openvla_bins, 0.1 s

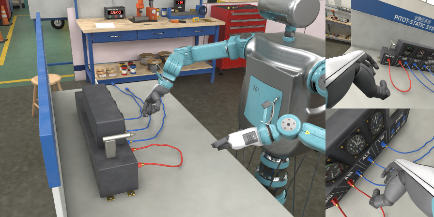R -51 31 1222, -12 90 -43, -55 30 78, 25, tips 16 19 106, 16 74 107, 7 44 74. L 188 110 1005, -51 22 83, 80 -25 55, 24, tips 17 -20 106, 16 -74 107, 6 -43 75. Base. Camera 710, 2 -90 -44

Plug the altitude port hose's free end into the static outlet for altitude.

128 128 128 128 128 128 67 128 128 128 128 128 128 128 128 128 128 128 128 128 128 128 64 128 128 128 128 128 128 128 128 128 128 127 128
